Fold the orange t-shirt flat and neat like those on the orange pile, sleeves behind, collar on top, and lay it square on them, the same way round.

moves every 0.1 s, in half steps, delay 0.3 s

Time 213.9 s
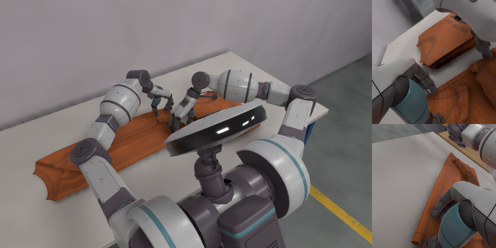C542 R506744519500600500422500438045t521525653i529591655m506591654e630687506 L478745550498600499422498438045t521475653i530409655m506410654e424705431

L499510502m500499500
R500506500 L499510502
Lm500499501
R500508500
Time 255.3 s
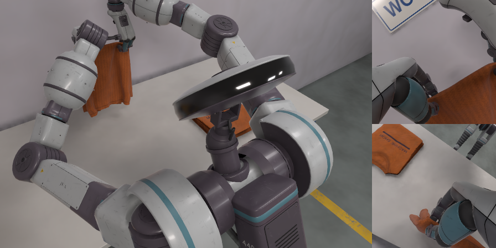C542 R436653554467583545549556433002t527548652i529572654m506568653e534617502 L402654528476591533554541426003t519451651i530428654m505427654e399676398

hold
hold
hold
hold
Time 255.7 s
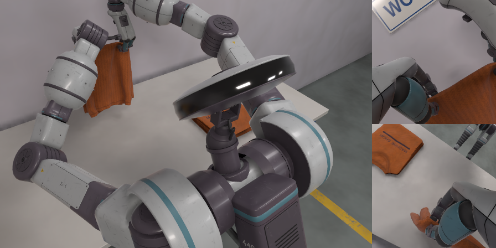C542 R436653554467583545549556433002t527548652i529572654m506568653e534617502 L402654529476591533554541426003t519451651i530428654m505427654e399676398

hold
hold
hold
hold
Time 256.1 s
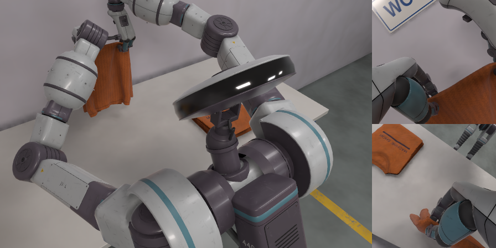C542 R436653554467583545549556433002t527548652i529572654m506568653e534617502 L402654529476591533554541426003t519451651i530428654m505427654e399676398

hold
hold
hold
hold
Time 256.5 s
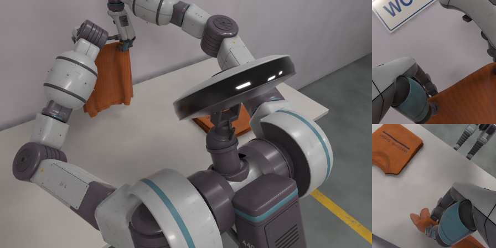C542 R436653554467583545549556433002t527548652i529572654m506568653e534617502 L402654528476591533554541426003t519451651i530428654m505427654e399676398

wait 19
B500499500
B499496500
B499493500
R503500499499498502500 B499490500
B498487500
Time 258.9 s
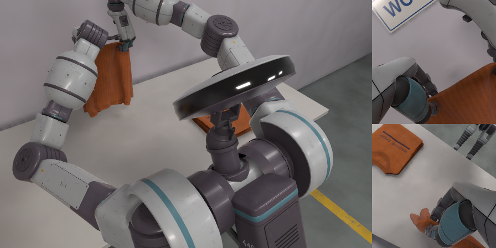C542 R436653554467583545549556433002t527548652i529572654m506568653e534617502 L402654529476591533554541426003t519451651i530428654m505427654e399676398

B497484500
B497481500
B497478500
B497475500
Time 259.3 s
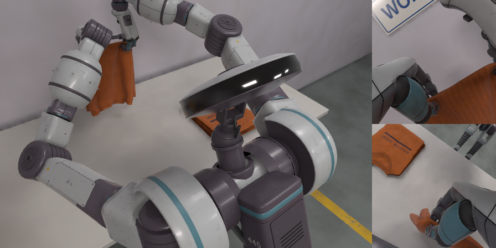C542 R440654556466583544549556433002t527548652i529572654m506568653e538617504 L406654531476591533554541426003t519451651i530428654m505427654e403676400

B496473500
B496471500
B496469500
B495467500
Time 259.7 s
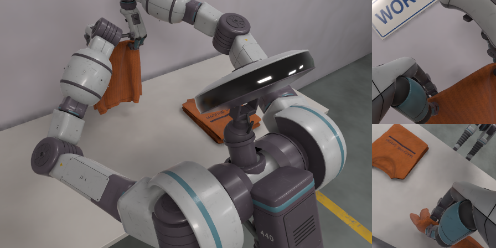C542 R448653560466583544549556433002t527548652i529572654m506568653e545617508 L414654535476591533554541426003t519451651i530428654m505427654e410676404

B495465500
B495463500
B495461500
B494460500
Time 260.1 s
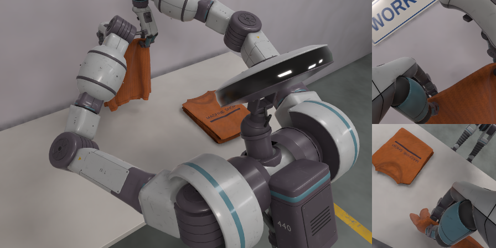C542 R459654567466583544549556433002t527548652i529572654m506568653e556617514 L425654542476591533554541426003t519451651i530428654m505427654e421676410

B494459501
B494459501
B494458500
B494458500
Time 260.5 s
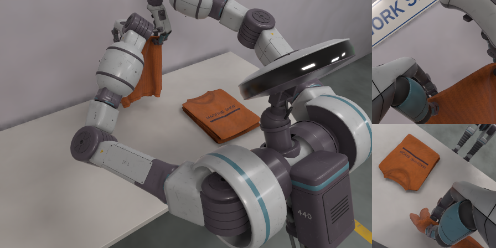C542 R474654575466583544549556433002t527548652i529572654m506568653e570617522 L439654550476591533554541426003t519451651i530428654m505427654e435676418

B494458500
B494458500
B494458500
B494459500
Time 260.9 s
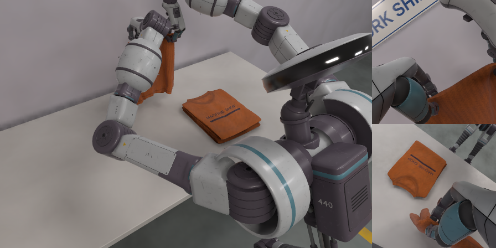C542 R487654582466583544550556433002t527548652i529572654m506568653e585617530 L453654557476591533554541427003t519451651i530428654m505427654e450676426

B494460500
B495461500
B495462500
B495463500
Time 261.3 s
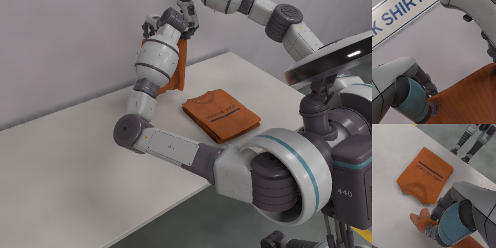C542 R504654591466583544550556433002t527548652i529572654m506568653e600617538 L470654566476591533554541426003t519451651i530428654m505427654e465676435

B495465500
B495467500
B495469500
B496472500
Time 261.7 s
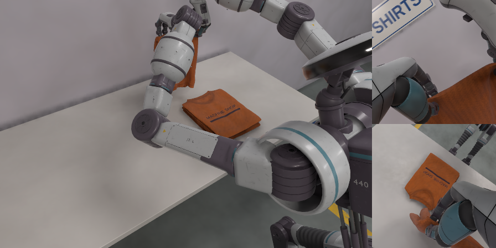C542 R517654599466583544550556433002t527548652i529572654m506568653e614617546 L483654574476591533554541426003t519451651i530428654m505427654e479676442

B497474501
B497476500
B497479500
B497482500
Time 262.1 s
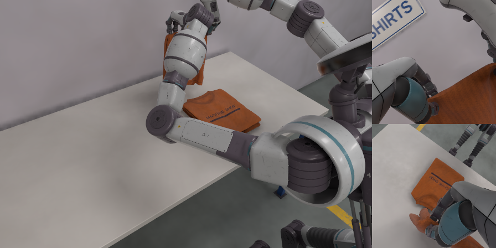C542 R528653605466583544549556433002t527548652i529572654m506568653e625617552 L494654580476591533554541427003t519451651i530428654m505427654e491676449

B498485500
B498488500
B499491500
B499493500
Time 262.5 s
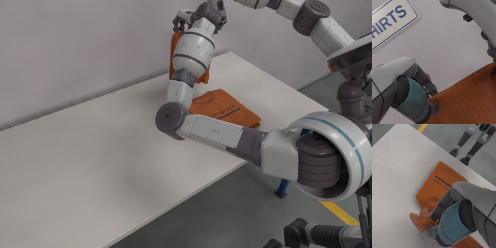C542 R536654609466583544550556433002t527548652i529572654m506568653e633617557 L501654584476591533554541427003t519451651i530428654m505427654e498676453

hold
hold
hold
hold
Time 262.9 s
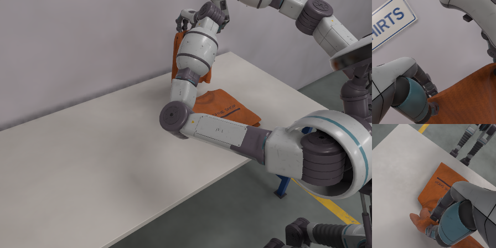C542 R538654611466583544550556433002t527548652i529572654m506568653e637617559 L504654585476591533554541427003t519451651i530428654m505427654e502676455

hold
hold
hold
hold
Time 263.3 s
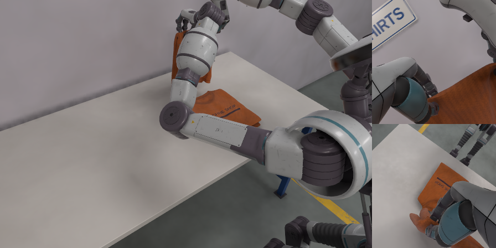C542 R538654610466583544550556433002t527548652i529572654m506568653e637617559 L504654585476591533554541427003t519451651i530428654m505427654e502676455

hold
hold
hold
hold
hold
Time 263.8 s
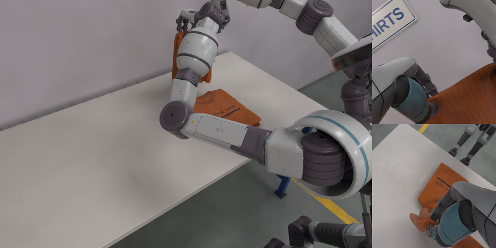C542 R539654611466583544550556433002t527548652i529572654m506568653e637617559 L504654585476591533554541427003t519451651i530428654m505427654e502676455

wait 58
Lt505481493
hold
hold
Lm501509496
hold
hold
hold
hold
hold
hold
hold
hold
hold
hold
hold
hold
hold
hold
hold
hold
hold
hold
hold
hold
hold
hold
hold
hold
hold
hold
hold
hold
hold
hold
hold
hold
hold
hold
hold
hold
hold
hold
hold
hold
hold
hold
hold
hold
R502508497 L503510499
R503518495503502499500 L506520499
R505528496 L507528497502500501500
R506528494 L505530496
R507530493 L504534493501500503500
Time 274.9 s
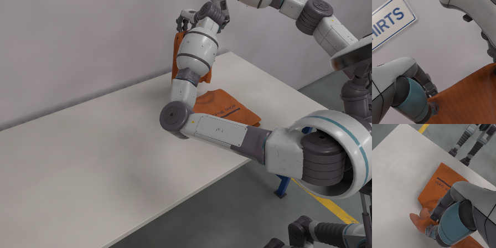C542 R539654610466583544550556433002t527548652i529572654m506568653e637617559 L505655585476591533554541427003t519451651i530428654m506427654e502677455

R507532490 L507534490
R509536487501500503500 L509534487502500501500
R510534485 L511534483503500502500
R515532481e530508513 L515532481
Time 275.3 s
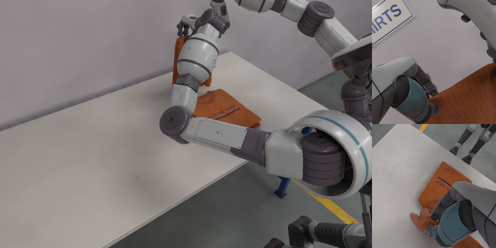C542 R540660609467583546549556433002t527548652i529572654m506568653e641620561 L506661585475591534554542427003t519451651i530428654m506427654e502681453

R518530476500500500500 L517532475502500501500
R522528471 L519528472502500501500e492522473
R524526468 L522528467503500502500e493522471
R525524466500500500500 L525524466e495522472
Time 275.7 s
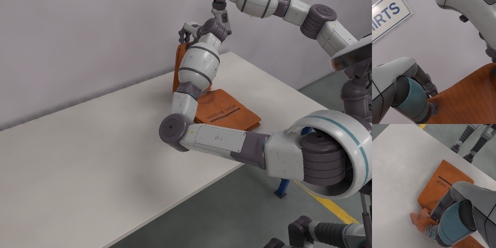C542 R542667606466582546548557434002t527548652i529572654m506568653e646624564 L508668582474590535553544427003t519451651i530428654m506427654e502687449

R526524465 L527526463502500501500e495524472
R529524461500500500500 L529524461502500501500
R530522460 L528524459502500501500
R530520460501498503500 L529522461502500501500
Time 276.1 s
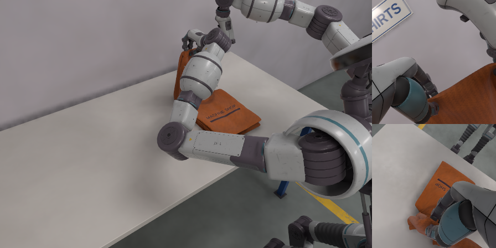C542 R546672600466582547548558434002t527548652i529572654m506568653e654625567 L512673575473589537552546428003t519451651i530428654m506427654e501692443

R529524461 L529524461502498501500
R527526463e534506506 L527526463502498501500
R526528465 L526528465501500503500
R525528466500500500500 L524530465502500504500
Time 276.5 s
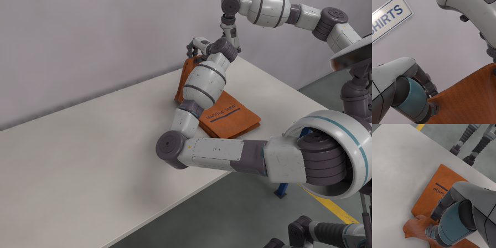C542 R552677592465581548548559435002t527548652i529572654m506568653e662628569 L518678567472588539552548429003t519451651i530428654m506427654e500698437

R525530466 L525532466e497520472
R523528470 L524530468502500501500
R522526471500500500500 L520526470502500501500
R521528473 L519528472502500501500
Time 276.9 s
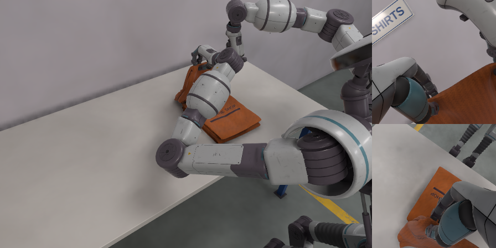C542 R558683584465580548547560435002t527548652i529572654m506568653e669630570 L524684560470586540551550430003t519451651i530428654m506427654e500703431

R520528475500500500500 L520528475502500501500
R518526476e518508502 L518528476502500501500
R516524477e516504501 L517526478
R515522478500500500500 L515524478501500503500
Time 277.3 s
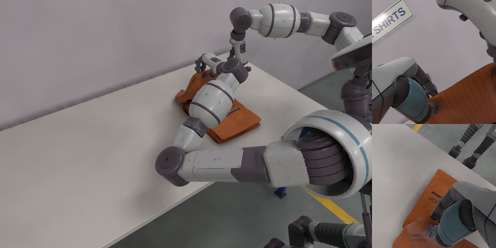C542 R562689578465580549547560436002t527548652i529572654m506568653e674633571 L528689553469585542550552431003t519451651i530428654m506427654e500707426

R515522481 L512520482
R514522483 L511522483
R511516488 L512516486502500501500
R506508492 L508508491
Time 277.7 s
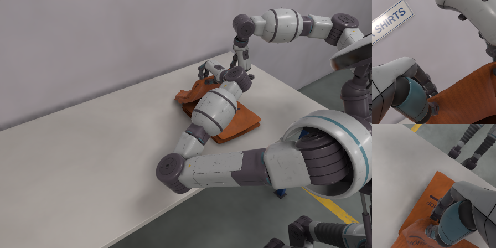C542 R566694574465580549547560436002t527548652i529572654m506568653e677635571 L532695549469585543550553432003t519451651i530428654m506427655e501711421

L502504497
R499500497
hold
R500500500
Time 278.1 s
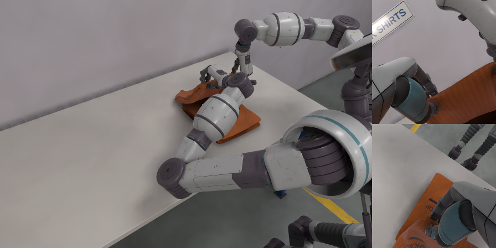C542 R568697571465580549547560436002t527548652i529572654m506568653e679637572 L534698546468584544549554432003t519451651i530428654m506427655e502713419

hold
hold
R500500500502500501500
hold
hold
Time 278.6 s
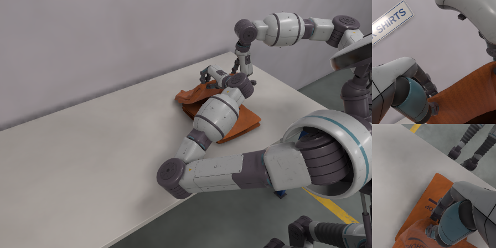C542 R568697571465580549547560436002t527548652i529572654m506568653e679637572 L534698546468584544549554432003t519451651i530428654m506427655e502713418

Le494494501
Le483476500
Le471456500
L500496500e464442500
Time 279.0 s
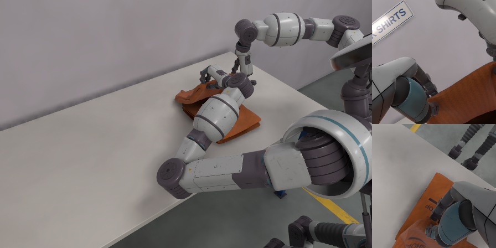C542 R568697571464579549547561436002t527548652i529572654m506568653e679637572 L534698546468584544549554432003t519451651i530428654m506427655e502713418

Le464438500
Le468436500
Le471436500
Le473438501
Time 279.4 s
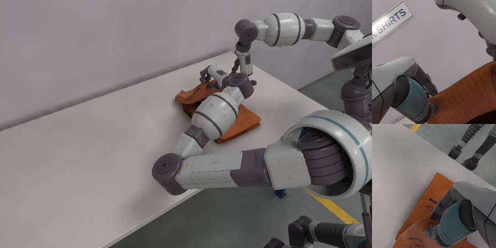C542 R568697571464579549547561436002t527548652i529572654m506568653e679637572 L534698546468584544549554432003t519451651i530428654m506427655e497706419

L500500500e474438502
Le479446503
hold
hold
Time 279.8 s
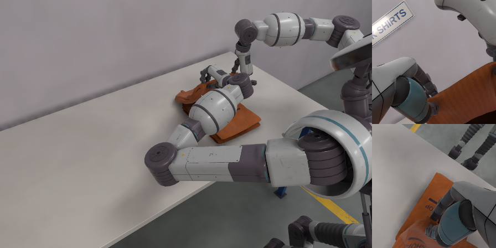C542 R568697571464579549547561436002t527548652i529572654m506568653e679637572 L534698546467584544549555432003t519451651i530428654m506427655e491693419

hold
hold
hold
hold
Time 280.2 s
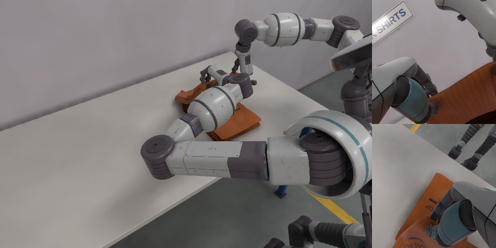C542 R568697571464579549547561436002t527548652i529572654m506568653e679637572 L534698546468584544549554432003t519451651i530428654m506427655e488686419

hold
R503506492 L503506492
R507512486 L507512486503498499500
R512520482e507502500 L511518481
R513522480 L515522481502500501500
R516524480 L516526480
R517528478 L517528478502500501500e502514487
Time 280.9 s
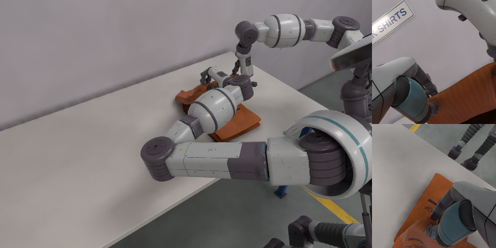C542 R569699569464579549547561436002t527548652i529572654m506568653e680637572 L535700544468584544550555433003t519451651i530428654m506427655e488687418

R518528476 L518528476503500502500e502514487
R519528472501498503500 L521530473e503518485
R522530471 L520534470502500501500e506522485
R522530471 L520530470503500502500e506520485
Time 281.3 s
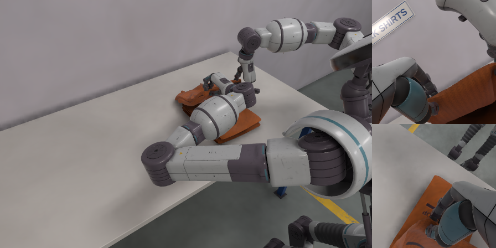C542 R572704565464579549547561436002t527548652i529572654m506568653e682639572 L538705540467583545549556433003t519451651i530428654m506427655e489691416

R523532470500500500500 L523534470e507522486
R523532470 L523532470503500502500e508524484
R524532468 L524534468e508524484
R525532466500500500500 L524534465501498503500e507524486
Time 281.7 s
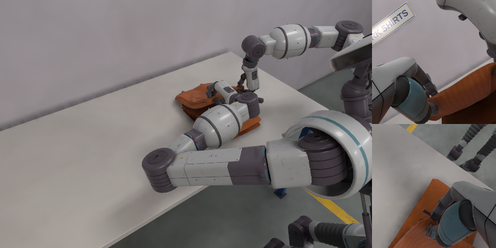C542 R576710559463579550546562437002t527548652i529572654m506568653e686642572 L542711534466581547548558434003t519451651i530428654m506427655e490695412

R525532466502500501500 L525532466502498504500e509524487
R525532466 L525532466e509524487
R524530468 L524532468502500501500
R522530467500500500500 L524532468502500501500
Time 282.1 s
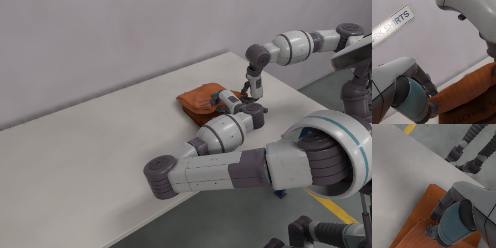C542 R581717552463578550546562437002t527548652i529572654m506568653e688645572 L547718527465580548548560435003t519451651i530428654m506427655e491699409

R521528469 L523528470503500502500
R523528470 L522528471t505481493
R522524471 L521526473502500501500e508516488
R521524473500500500500 L521526473502500501500e507514490
